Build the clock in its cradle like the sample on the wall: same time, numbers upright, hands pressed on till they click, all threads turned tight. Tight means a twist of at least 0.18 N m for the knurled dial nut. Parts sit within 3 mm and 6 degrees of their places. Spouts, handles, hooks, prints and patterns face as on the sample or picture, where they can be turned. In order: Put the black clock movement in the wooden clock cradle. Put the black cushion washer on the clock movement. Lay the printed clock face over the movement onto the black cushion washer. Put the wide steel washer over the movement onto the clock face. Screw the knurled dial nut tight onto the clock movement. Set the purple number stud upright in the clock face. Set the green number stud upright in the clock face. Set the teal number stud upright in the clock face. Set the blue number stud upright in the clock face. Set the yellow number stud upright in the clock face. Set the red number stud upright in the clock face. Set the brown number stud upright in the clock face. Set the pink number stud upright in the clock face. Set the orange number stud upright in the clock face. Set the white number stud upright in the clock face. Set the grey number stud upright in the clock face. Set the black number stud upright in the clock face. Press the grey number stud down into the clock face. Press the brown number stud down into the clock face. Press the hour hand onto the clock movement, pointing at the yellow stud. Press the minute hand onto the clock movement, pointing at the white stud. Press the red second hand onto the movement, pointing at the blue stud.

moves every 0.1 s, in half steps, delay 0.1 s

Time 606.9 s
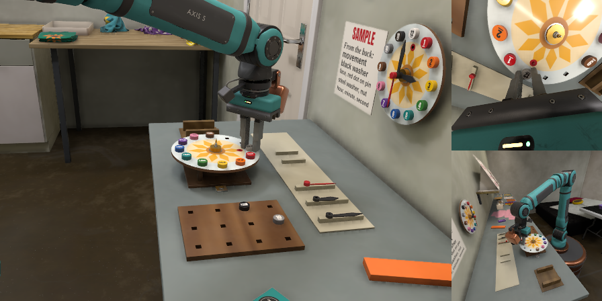C524 R519590459501600501418500557019

hold
hold
R501496497500500500511
hold
hold
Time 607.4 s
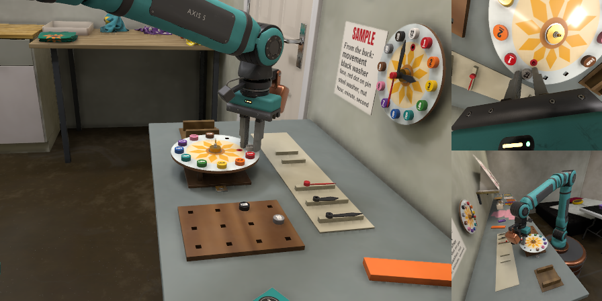C524 R519590458500600501418500557030

R499498498
R498492497
R500482493
R504472473
R509466446
R515472412
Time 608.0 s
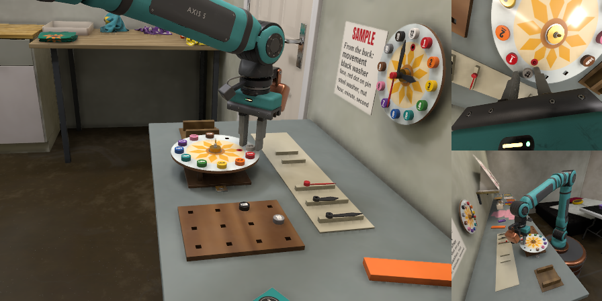C524 R519588457500600501418500557030

R521486382
R524502365
R524514355497498499500
R526524354
R525528352
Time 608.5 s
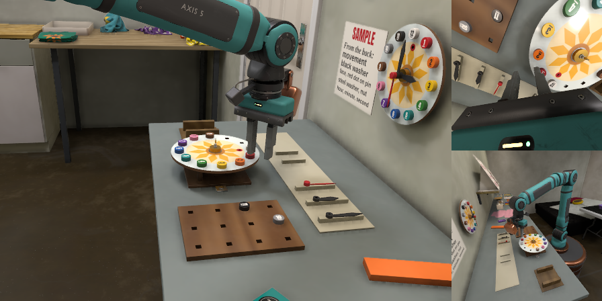C524 R523587435500600501417499556030

R526532357
R524534363
R520532380500498500500
R516532402
R511528430
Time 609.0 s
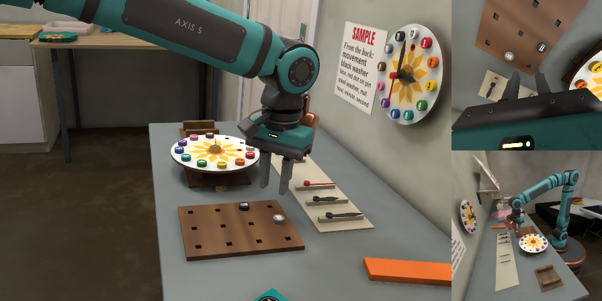C524 R528593410500600501417500556030

R506522455
R503514476
hold
R499502496
hold
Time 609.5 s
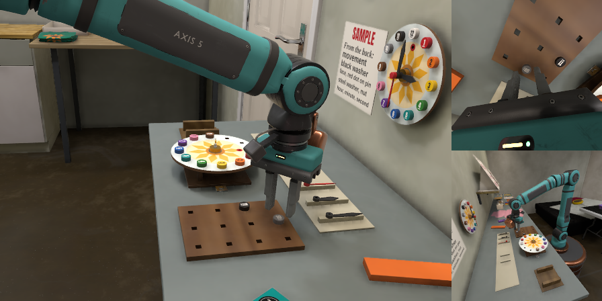C524 R529597403500600501417500555030

hold
hold
R497504499
R497512499
R497522499
R498526501
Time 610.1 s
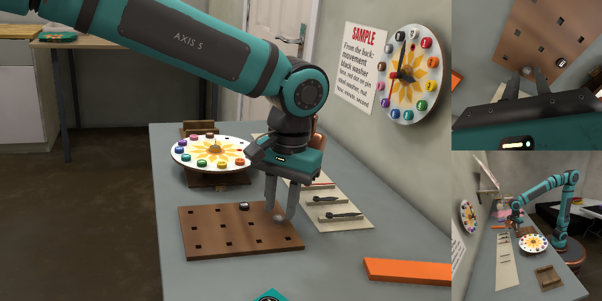C524 R529598403500600501417500555030

R498524501
hold
R499506498500500500481
R499500498
hold
